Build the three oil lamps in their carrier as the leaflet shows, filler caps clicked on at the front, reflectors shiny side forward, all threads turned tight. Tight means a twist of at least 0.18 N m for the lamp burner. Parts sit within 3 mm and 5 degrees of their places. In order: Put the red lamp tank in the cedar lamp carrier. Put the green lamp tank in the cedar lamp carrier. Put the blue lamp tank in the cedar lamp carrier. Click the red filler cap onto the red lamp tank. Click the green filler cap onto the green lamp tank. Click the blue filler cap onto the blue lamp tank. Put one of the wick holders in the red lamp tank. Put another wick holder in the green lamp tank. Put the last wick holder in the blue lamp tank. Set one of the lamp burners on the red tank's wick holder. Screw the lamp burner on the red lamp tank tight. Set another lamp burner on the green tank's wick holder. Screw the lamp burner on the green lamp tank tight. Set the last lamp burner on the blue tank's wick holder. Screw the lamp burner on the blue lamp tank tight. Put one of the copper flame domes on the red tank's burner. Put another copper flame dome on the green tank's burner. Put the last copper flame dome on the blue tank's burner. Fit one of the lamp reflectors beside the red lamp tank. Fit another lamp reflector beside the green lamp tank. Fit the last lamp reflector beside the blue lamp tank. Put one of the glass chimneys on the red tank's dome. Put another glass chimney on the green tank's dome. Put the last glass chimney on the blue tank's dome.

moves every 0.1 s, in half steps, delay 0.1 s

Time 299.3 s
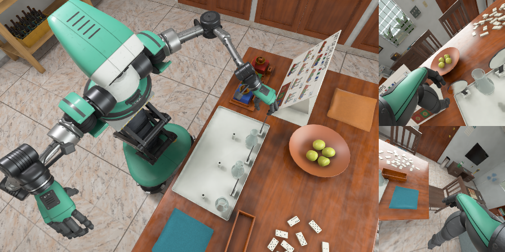C562 R404663274500600500552500415096t515488623i521606624m504606625r487607622l472604602e337679299 L561725383508600495414509550034t515478624i523429625m506429625r490460566l479461559e507683478

L506518480
hold
hold
hold
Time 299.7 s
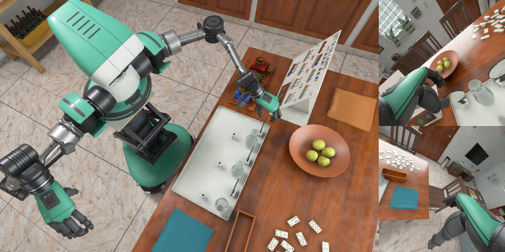C562 R404663274500600500552500415096t515488623i521606624m504606625r487607622l472604602e337679299 L563727377509599495413511549034t515478624i523429625m506429625r490460566l479461559e509684473

L498500501
hold
hold
hold
L502518499t500495500i500505500m500505500
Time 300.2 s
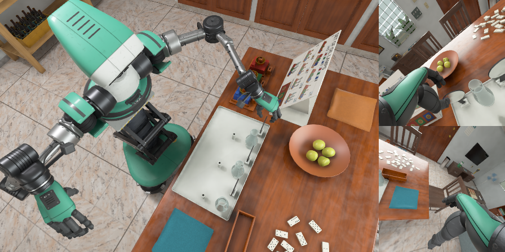C562 R404663274500600500552500415096t515488623i521606624m504606625r487607622l472604602e337679299 L563727377510599495413511549034t515478624i523429625m506429625r490460566l479461559e509684473

L503536498499498498500
L503546498i500505500m500505500
L502542499t500496500i500505500m500505500e501506497
L500530500t500496500i500505500m500505500
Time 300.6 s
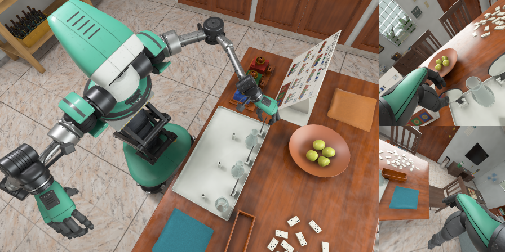C562 R404663274500600500552500415096t515488623i521606624m504606625r487607622l472604602e337679299 L563734376510599494413512548024t515473624i523434625m506434625r490460566l479461559e510686472

L498516501i500505500m500505500
L498508501t500496500i500505500m500505500
Lt500496500i500505500m500505500
Lt499496500i500506500m500505500
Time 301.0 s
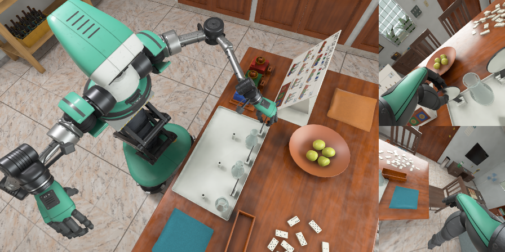C562 R404663274500600500552500415096t515488623i521606624m504606625r487607622l472604602e336679299 L563738377510599494413512548011t516468624i523441626m506442625r490460566l479461559e510686472

L500500500t499496500i500506500m500505500
Lt500496500i500506500m500505500
Lt500496500m500505500
Lt500495500i500503499
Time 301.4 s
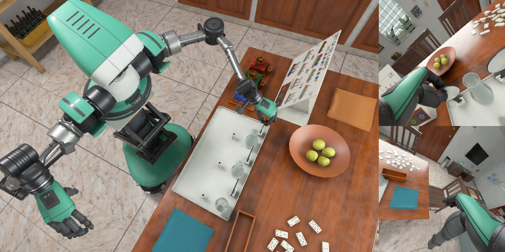C562 R404663274500600500552500415096t515488623i521606624m504606625r487607622l472604602e336679299 L563738377510599494413512548001t515464624i524448626m506447626r490460566l479461559e510686472

Lt500498499i500503499m500501499
Lt501493497i499504498m500502498r500500499l500500499
Lt501489496i498506498m500504497r500500497l501500497
Lm500505497
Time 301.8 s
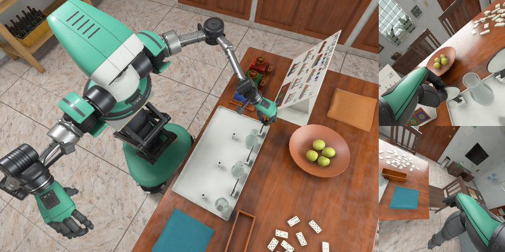C562 R404663274500600500552500415096t515488623i521606624m504606625r487607622l472604602e336679299 L563738377510599494413512548000t515463624i524449625m506448625r490460565l479461559e510686472

Lr500500497
Li499506498r500500497l501500498
L500494500m499505498l500500498
L500490500r500500497l500500498
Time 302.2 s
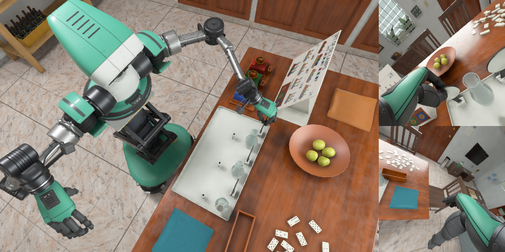C562 R404663274500600500552500415096t515488623i521606624m504606625r487607622l472604602e336679299 L563738376510599494413512548000t515462624i524449626m507448625r490460561l479461556e510686472

L500472500l500500498
L499454503r500499497l500499498
L501426506
L505408516
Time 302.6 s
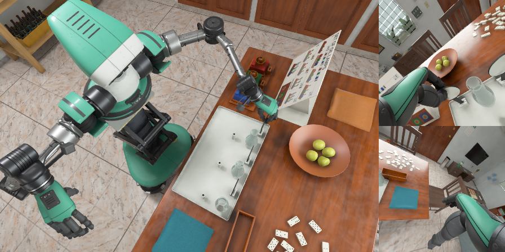C562 R404663274500600500552500415096t515488623i521606624m504606625r487607622l472604602e336679299 L564729377511599494413512548000t515462624i524450626m506448625r490459558l479460553e509684473

L511408540r500499498l500499498
L516424568
L521452591l500499499
L525476604t502489497r499499499
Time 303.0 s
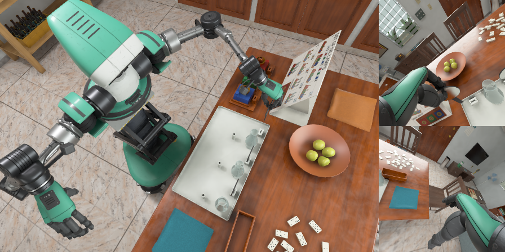C562 R404663274500600500552500415096t515488623i521606624m504606625r487607622l472604602e336679299 L566714386511599494413512548000t515462624i524450626m506448625r490458556l478459551e507682478

L527496611
L527502611
L526506609
L526504609
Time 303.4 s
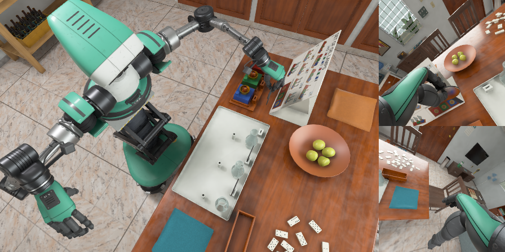C562 R404663274500600500552500415096t515488623i521606624m504606625r487607622l472604602e336679299 L572713409511599494413512548000t515462624i524449626m506448625r490458556l478459551e500683491

L527504611501500502500
L527504611
L526504609
L526504609
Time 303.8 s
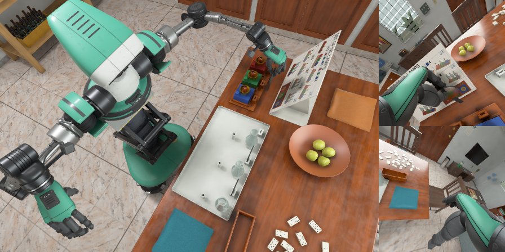C562 R404663274500600500552500415096t515488623i521606624m504606625r487607622l472604602e336679299 L578714431510599494413511548000t515462624i524449626m506448625r490458556l478459551e492685501

L527504611
L527506611e476508522
L527506611e482508516
L527508608e487506513
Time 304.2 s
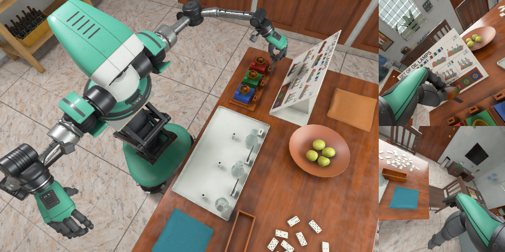C562 R404663274500600500552500415096t515488623i521606624m504606625r487607622l472604602e337680299 L584716456510599494413511548000t515462624i524449626m506448625r490458556l478459551e485686508

L526514602e492502510
L521524591e494502506
L512532561e496504505
L506534529e496504505
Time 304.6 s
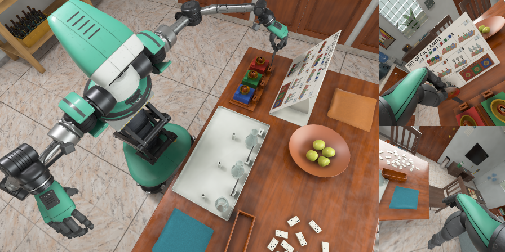C562 R404663274500600500552500415096t515488623i521606624m504606625r487607622l472604602e337679299 L589720474510599494413512548000t515462624i524449626m506448625r490458556l478459551e484687509

L503524508e498502504
Le498500501
hold
hold
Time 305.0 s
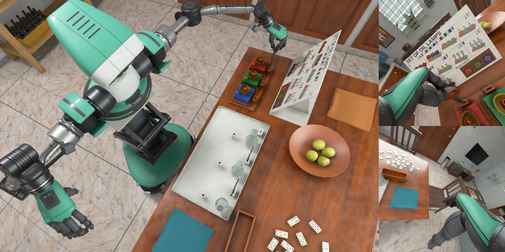C562 R404663274500600500552500415096t515488623i521606624m504606625r487607622l472604602e337679299 L590724475510599494413511548000t515462624i524449626m506448625r490458556l478459551e484687509

hold
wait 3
L499502498500496500500
L498506497498494501500
L498510497498494501500
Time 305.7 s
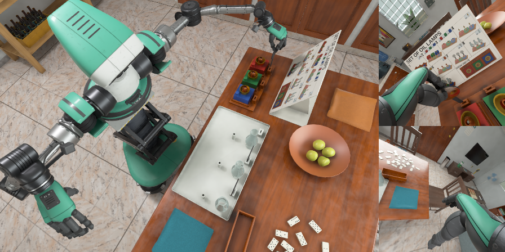C562 R404663274500600500552500415096t515488623i521606624m504606625r487607622l472604602e336679299 L590724475510599495412512547000t515462624i524449626m506448625r490458556l478459551e483687509

L499510498
L500508500t502489496r500499500
hold
hold
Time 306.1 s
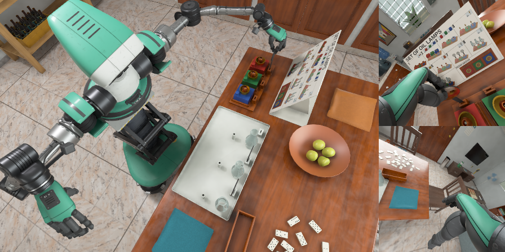C562 R404663274500600500552500415096t515488623i521606624m504606625r487607622l472604602e336679299 L589726475510599494411511545000t515462624i524449626m506448625r490457556l478459551e483687509

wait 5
L499500498
L499502498
L500508500
L498512501
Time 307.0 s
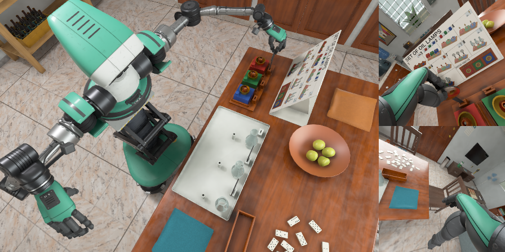C562 R404663274500600500552500415096t515488623i521606624m504606625r487607622l472604602e336679299 L589726474510599494411511545000t515462624i524449626m506448625r490457556l478459551e483687509

L498516501
hold
hold
L500498500
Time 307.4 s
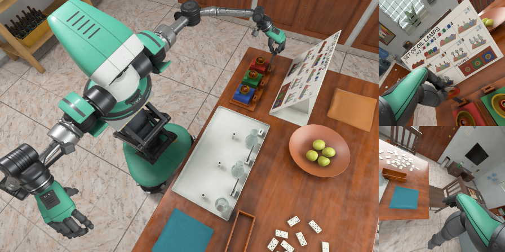C562 R404663274500600500552500415096t515488623i521606624m504606625r487607622l472604602e336679299 L589729474510599494411511545000t515462624i524449626m506448625r490457556l478459551e483687509

hold
L500500500
L500508500
L500516500
L500522500
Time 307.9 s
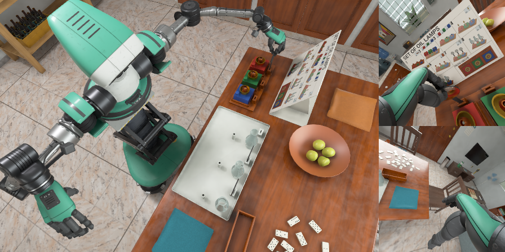C562 R404663274500600500552500415096t515488623i521606624m504606625r487607622l472604602e336679299 L589730474510599494411511545000t515462624i524449626m506448625r490457556l478459551e483687509

L498524501
L498520501
L500514500
hold
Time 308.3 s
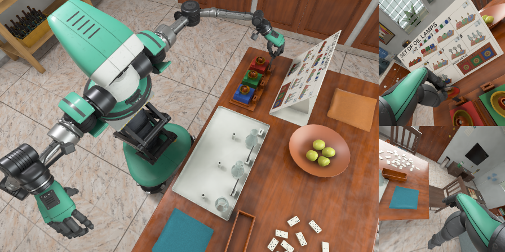C562 R404663274500600500552500415096t515488623i521606624m504606625r487607622l472604602e336679299 L589735474510599494411511545000t515462624i524449626m506448625r490457556l478459551e483687509

hold
hold
Lt501494498i499503499m500502499
L498498501t500499500i500501500m500501500
L498496501t500501500i500499500m500499500
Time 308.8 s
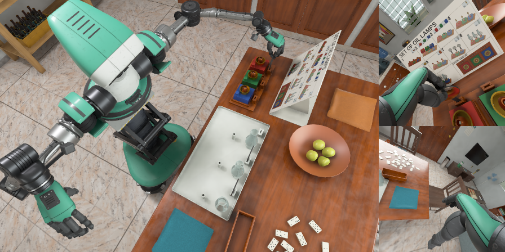C562 R404663274500600500552500415096t515488623i521606624m504606625r487607622l472604602e336679299 L589735474510599494411511545000t515462624i524449626m507448625r490457556l478459551e483687509

L500490500t500502500i500498500m500498500
L500474496t500502500i500497500m500497500
L497456488t500502500i501492502m500497500
L486448459t500508499i502485500m500491500r500502503l500501501
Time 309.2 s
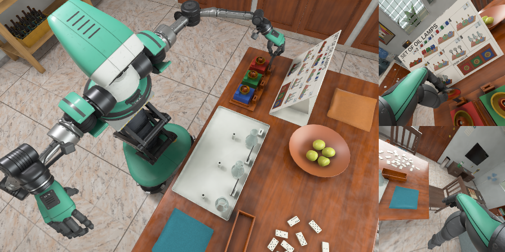C562 R404663274500600500552500415096t515488623i521606624m504606625r487607622l472604602e336679299 L589730473510599494411511545004t515466625i523449626m507445625r490457556l478459551e483687509

L476450428t500511500i500482500m500487500r500503504l501502505
L468466404t500508500i499488499r500502506l500501504
L466482394t500502500i499494499r500500504l500501503
L464494390500502500500r500500503l500500502
